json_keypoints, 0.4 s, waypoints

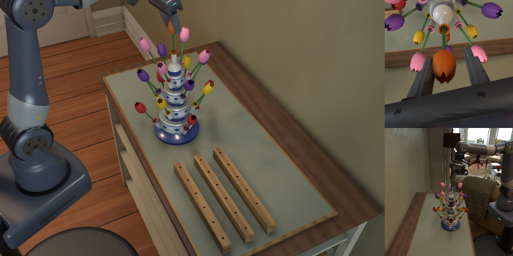R 555 -89 450, 26 -6 -96, 21 98 0, 42. Base. Camera -223 -837 1075, 54 47 -70, 65 -76 0
{"arm": {"points": [523.6, -82.2, 565.4, 548.5, -119.9, 449.9, 561.8, -58.9, 449.7]}, "base": [0.0, 0.0, 0.000]}

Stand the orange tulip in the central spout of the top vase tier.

{"arm": {"points": [502.2, -71.4, 624.3, 526.9, -107.7, 508.4, 540.1, -46.7, 508.9]}, "base": [0.1, 0.2, 0.000]}
